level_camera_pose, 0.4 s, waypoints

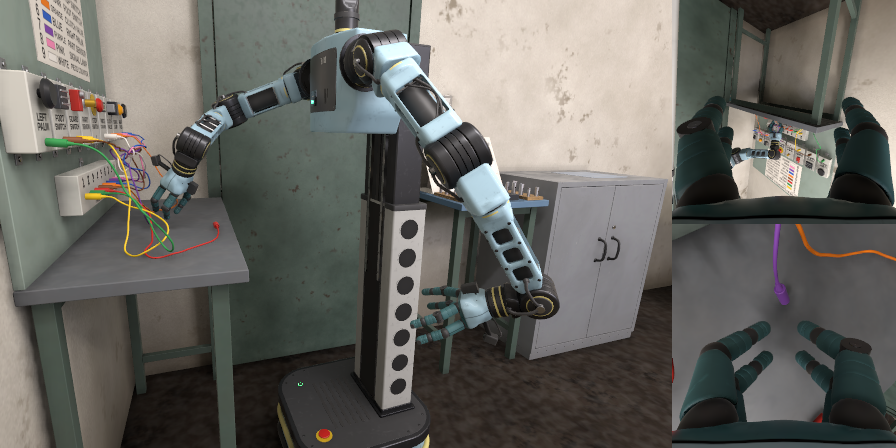R -467 224 1051, -49 83 28, 26 -16 95, 26, tips 18 -21 131, 19 21 131, -19 21 131, -19 -21 131. L 200 378 752, -84 39 38, -36 12 -92, 112, tips 19 66 131, 19 -66 131, -19 -66 131, -19 66 131. Base. Camera 1101, 1 24 97, 100 -2 0
R383556513451583528526484595026t500500500i500500500m500500500r500500500 L550594438416539538464512408112t500500500i500500500m500500500r500500500 B500500500

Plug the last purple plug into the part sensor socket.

R371563517451581532521475595026
